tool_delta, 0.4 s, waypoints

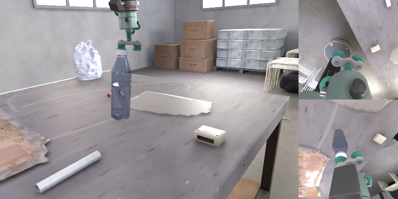R -60 68 693, 2 100 -1, 100 -2 1, 0. L 126 -36 304, 0 100 0, -9 0 100, 40. Camera 317, -1 31 95, 100 3 0

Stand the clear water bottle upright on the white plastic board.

R626582495486498500500 L500500500
